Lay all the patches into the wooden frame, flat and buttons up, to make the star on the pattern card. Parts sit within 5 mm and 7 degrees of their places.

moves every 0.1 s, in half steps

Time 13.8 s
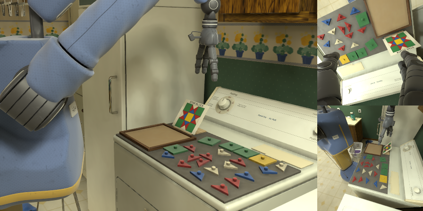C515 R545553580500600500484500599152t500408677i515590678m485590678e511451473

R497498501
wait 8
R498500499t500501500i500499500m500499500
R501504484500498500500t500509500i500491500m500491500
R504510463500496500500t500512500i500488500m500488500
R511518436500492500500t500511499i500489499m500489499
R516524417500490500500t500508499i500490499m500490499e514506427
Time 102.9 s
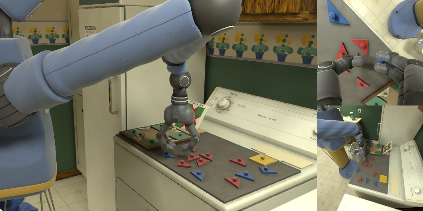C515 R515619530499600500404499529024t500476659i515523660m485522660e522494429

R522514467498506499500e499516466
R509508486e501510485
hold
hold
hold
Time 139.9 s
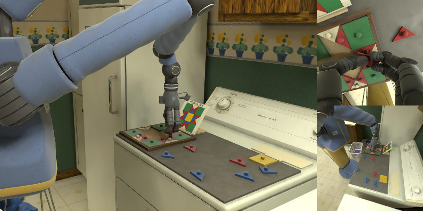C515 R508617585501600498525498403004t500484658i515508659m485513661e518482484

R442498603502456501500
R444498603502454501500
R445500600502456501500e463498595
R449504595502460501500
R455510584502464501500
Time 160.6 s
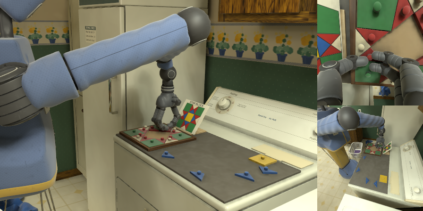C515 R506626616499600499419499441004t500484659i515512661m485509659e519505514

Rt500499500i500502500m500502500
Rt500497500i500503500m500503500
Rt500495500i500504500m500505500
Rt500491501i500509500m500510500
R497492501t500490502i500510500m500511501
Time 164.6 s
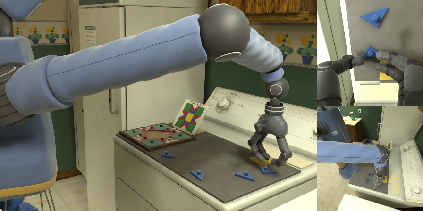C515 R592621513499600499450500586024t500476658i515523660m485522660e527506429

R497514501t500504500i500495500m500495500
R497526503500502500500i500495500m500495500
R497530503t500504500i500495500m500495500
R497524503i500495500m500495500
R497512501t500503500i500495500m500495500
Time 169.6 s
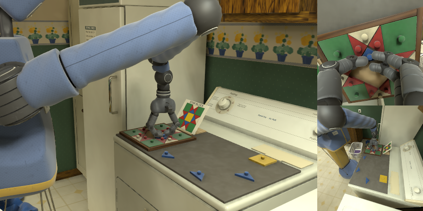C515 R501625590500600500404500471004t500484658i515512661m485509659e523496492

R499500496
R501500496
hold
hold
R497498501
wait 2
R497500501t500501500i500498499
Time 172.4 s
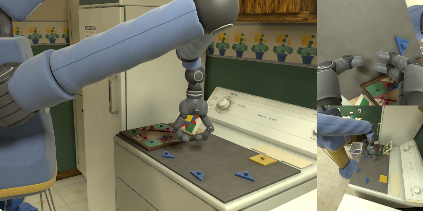C515 R531617550499600500400499505024t500476658i515523660m485522660e525493447

R566498412498522499500e494514418
R568496413498522499500e492512419
R568496411498522499500e492516425
R566498412498522499500e490514429
R566498412498522499500e489516433
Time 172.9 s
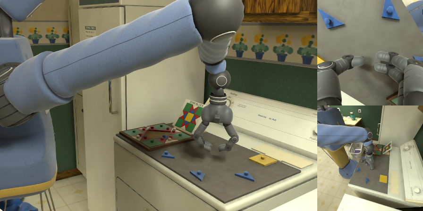C515 R549617526499600500403499525024t500476658i515523660m485522660e522496426

R568496413499522497500e487514439
R568498413499522497500e486516440
R561506419499520497500e490520448
R554514429498518499500e495522460
R538518450498514499500
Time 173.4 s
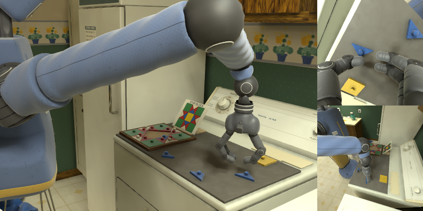C515 R566619504499600500410499543024t500476658i515523660m485522660e519500411

R524514468498510499500
R511506487
R501500496
hold
hold
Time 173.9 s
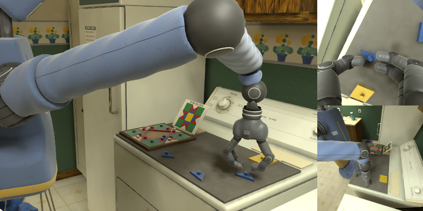C515 R570621500499600499412500547024t500476658i515523660m485522660e519502409

R497512503t500504500i500496500m500496500
R497528503i500495500m500495500
R497532503t500504500i500495500m500495500
R497524501t500503500i500495500m500495500
R496510501501498498500t500503500i500495500m500495500
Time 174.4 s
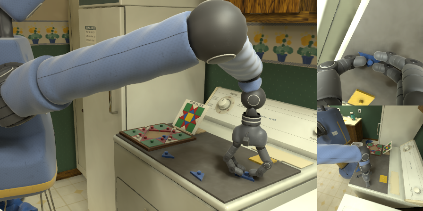C515 R570627500499600499412500547014t500480658i515517660m485517660e520505410

R496502501t500503500i500495500m500495500
Rt500504500i500495500m500495500
Rt500504500i500495500m500495500
Rt500499500i500495500m500500499
Rt500500499i500500499m500499499
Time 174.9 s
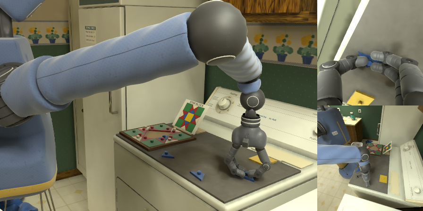C515 R570627500500600499411500546005t500483659i515510660m485512661e520506410

Rt500502498i500500499m500497498
R497496501t500503499i500500499
R497490501t500503499
R497480501
R497466501m500496499e494484500
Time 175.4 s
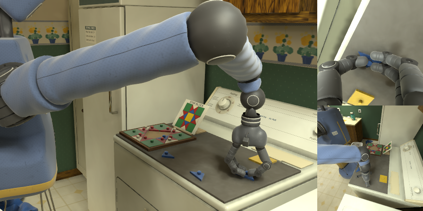C515 R570626500500600499411500546005t500484658i515509659m485512660e520505409

R494458504
R485458518500502500500
R474468538
R460476560500504500500
R450482580500504500500e514488551
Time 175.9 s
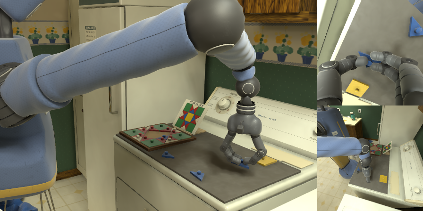C515 R565618507500600500412500547005t500484658i515509659m485512661e520501413

R440488589500504500500e517490561
R436492595500506500500e518492565
R436496595500506500500e519498568
R436498595500504500500e518500572
R436498595502504501500e517504573
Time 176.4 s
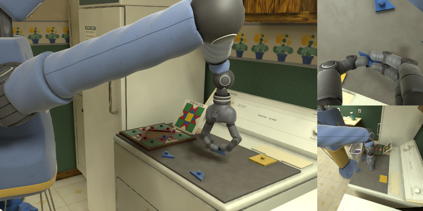C515 R550617531500600499414501551005t500484658i515509659m485512661e524497431

R436498595502506501500e515502575
R438496595502506501500e513500580
R436496596500506500500e512502584
R436498596500504500500e509504585
R436498595502504501500e505506586
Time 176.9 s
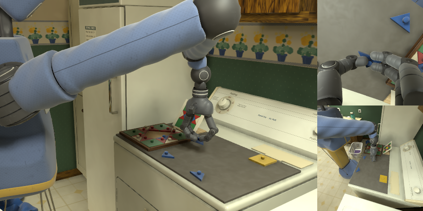C515 R534617556500600499417501556005t500484658i515509659m485512661e527496454

R439496593502506501500e502506587
R436496595502506501500e499506589
R436498596500504500500e497504590
R436498596500504500500e494508593
R438496595502506501500e490510592
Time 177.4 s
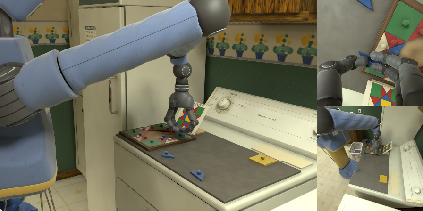C515 R520617579500600499419501559005t500484658i515509659m485512661e526496479

R439498593502506501500e487510588
R441504588503504499500
R448512577501504498500
R462514557
R474512538502502501500
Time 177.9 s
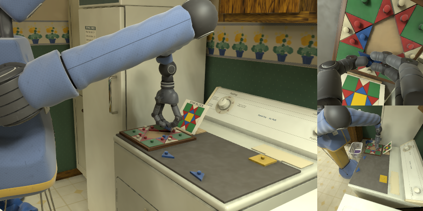C515 R505619602501600499422501563005t500484658i515509659m485512661e522499500

R488506517
R494500504
hold
hold
R497508501
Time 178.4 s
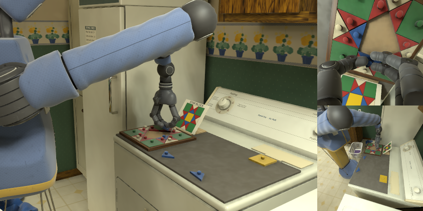C515 R504620604500600500422500563005t500484658i515509659m485512661e522500502

R497518503500498500500
R497524503
R497520501500498500500
R497514501
R497506501
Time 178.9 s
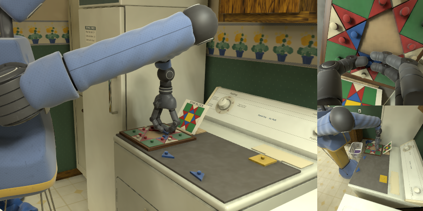C515 R504625605500600500421500562005t500484658i515509659m485512661e523504503

R501502503e498500506
R503500505
R503500505
R501502503
hold
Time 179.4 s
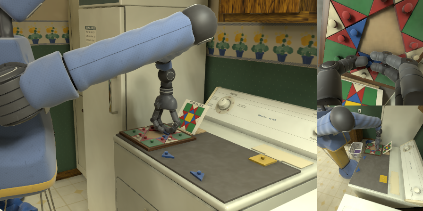C515 R505626605500600500421500562005t500484658i515509659m485512661e523504503

hold
hold
R497498501t500501500m500498499
R497500501t500499500m500499500
Rt500498500i500502500m500502500
Rt500497500i500503500m500503500
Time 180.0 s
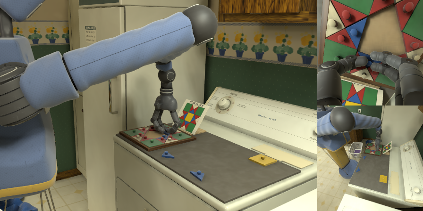C515 R505626605500600500422500562006t500483659i515509659m485512661e523504503

Rt500496500i500505500m500505500
Rt500493500i500510501m500510500
R497492501t500495500i500510501m500510500
R497482501t500498500
R497470501i500504500m500502499
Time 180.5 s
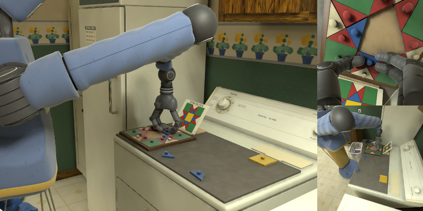C515 R505625605500600500422500562024t500476659i515521660m485523661e523503503

R497462497
R498466482498506499500m500499500
R498476461498512499500m500499500e496464469
R500482437500520500500e497454446
R499482417500526500500e507468422
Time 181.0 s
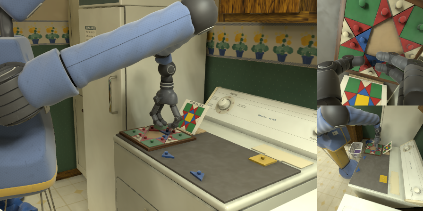C515 R505618597501600500427501568024t500476659i515522660m485523660e521494496

R499490403500530500500e518494409
R501496397499532502500e520504403
R501498397499532502500
R499498398497532501500
R499498398497532501500
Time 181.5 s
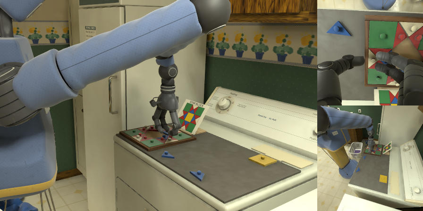C515 R505617571500600500449500586024t500476659i515522660m485523660e526494470

R501498399497532501500e506508401
R501506405497530501500e504510408
R500514418498526499500e504516421
R499518441498520499500e505520442
R498516461498514499500e504516463
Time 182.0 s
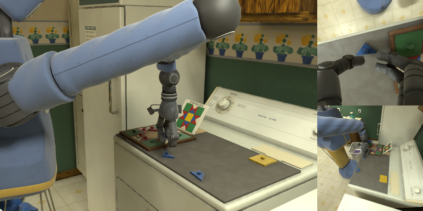C515 R506619548500600500472500596024t500476659i515522660m485523660e526497448

R498508482
hold
R497498501
hold
R497500501t500504500i500496500m500496500
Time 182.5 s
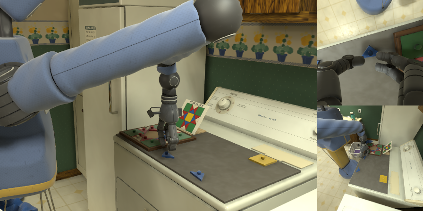C515 R506621545500600499475501597024t500476659i515522660m485523660e527498446

R497514501t500505500i500495500m500495500
R497528503i500495500m500495500
R497532503t500503500i500495500m500495500
R497524501t500503500i500495500m500495500
R497512501t500503500i500495500m500495500
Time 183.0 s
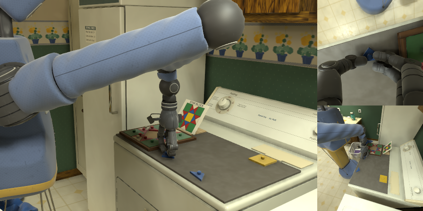C515 R506627545500600499475501597010t500482659i515515660m485515660e529502448

Rt500504500i500495500m500495500
Rt500501500i500501500m500495500
Rt500499500i500501500m500495500
Rt500500499i500499499m500500499
Rt500502498i500497499m500500499
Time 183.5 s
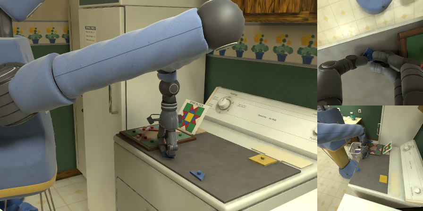C515 R506627545500600499475501597006t500483659i515514660m485509660e529502448

Rt500503498i500496499m500500499
R497496501t500503499i500497499
R497490501
R497480501t500502499
R497468501e493484489
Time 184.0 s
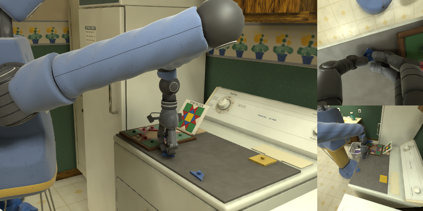C515 R506625545500600499475501597005t500484658i515513660m485509659e528502447

R496460505t500501499e491476490
R489460520e491476508
R480470540e495482532
R470478564499498502500e498488561
R463482583e500490580
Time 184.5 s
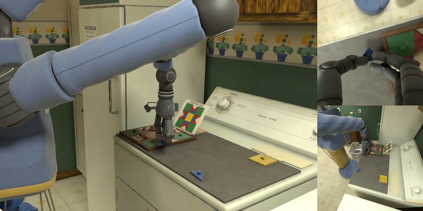C515 R502617555500600499474501597005t500484658i515513660m485509659e526495454

R457488595500498500500e499496595
R454494598500498500500e496500600
R453498600e493504601
R456498599502498501500e490506598
R458506593e490512592
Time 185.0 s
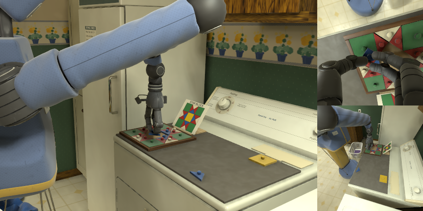C515 R491617581499600499472501596005t500484658i515513660m485509659e524494482

R462512582503498499500e489516581
R471514560e492516561
R481510538
R490504518
hold
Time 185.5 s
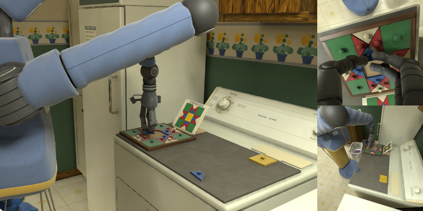C515 R486620592500600499472501596005t500484658i515513660m485509659e522497496

hold
hold
R497510503500498500500
R497520503
R497522503500498500500
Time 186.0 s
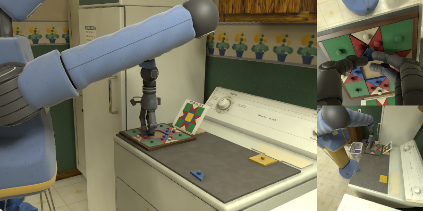C515 R486623592500600500471500596005t500484658i515513660m485509659e523498497

R497518501
R497512501
R497508501
R494504500
R492502497
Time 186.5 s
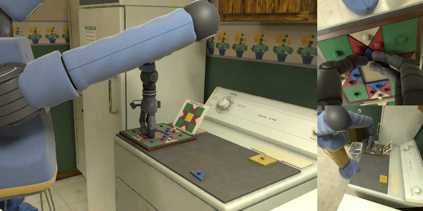C515 R485626592500600500470500595005t500484658i515513660m485509659e523501498

R492500497
R494500498
R496500501
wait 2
R497500501t500501500i500499499
Rt500499500i500499500
R497500501t500498500i500502500m500502500
Rt500497500i500503500m500503500
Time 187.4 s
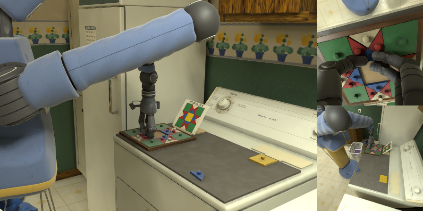C515 R485626592500600500470500595006t500483658i515513660m485510659e524501498

Rt500496500i500505500m500505500
R497498501t500492500i500508500m500511500
R497490501
R497482501m500507501
R497470501t500500501
